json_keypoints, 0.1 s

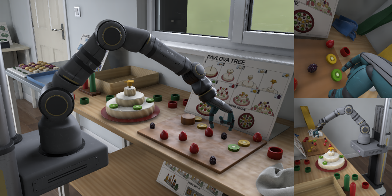R 524 -297 84, -1 0 -100, 46 -89 -1, 32, tips 12 9 104, 12 70 105, 5 37 62. Base. Camera -300 -832 515, 63 71 -32, 75 -67 -1
{"arm": {"points": [524.3, -297.2, 204.0, 511.5, -273.4, 84.2, 535.8, -319.8, 83.8], "thumb": [12.2, 8.6, 104.0], "index": [12.5, 70.4, 105.1], "middle": [5.1, 36.6, 62.1]}, "base": [0.0, 0.0, 0.000]}

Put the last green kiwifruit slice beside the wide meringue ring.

{"arm": {"points": [517.7, -336.8, 190.6, 508.7, -312.3, 70.6, 527.7, -361.1, 70.6], "thumb": [12.3, 8.2, 104.0], "index": [12.5, 70.6, 105.1], "middle": [5.1, 36.6, 62.0]}, "base": [0.2, 0.0, 0.000]}
